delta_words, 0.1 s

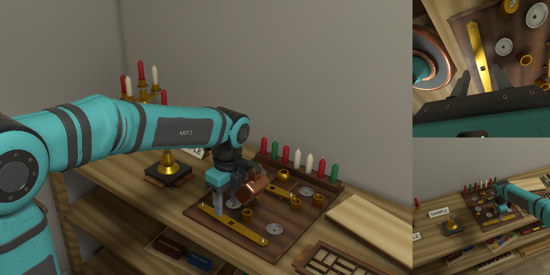R 40 716 873, 0 100 -1, 69 1 73, 52. Camera 782, -1 51 86, 100 2 0

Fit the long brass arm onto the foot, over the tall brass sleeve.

R down 11 away 1 tipaway 0 close 11
